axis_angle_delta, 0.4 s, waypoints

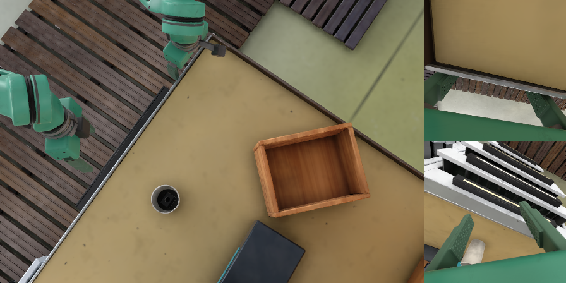R 345 -186 1078, 27 -8 -96, -59 77 -23, 82. L 380 137 973, 0 0 -100, 0 -100 0, 104. Camera 631 -144 2065, -7 13 -99, 82 57 1

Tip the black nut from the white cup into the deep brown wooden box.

right position: 3.3 0.7 2.4; rotation: -0.43 -0.26 0.86 31.6
left position: 0.0 0.0 0.0
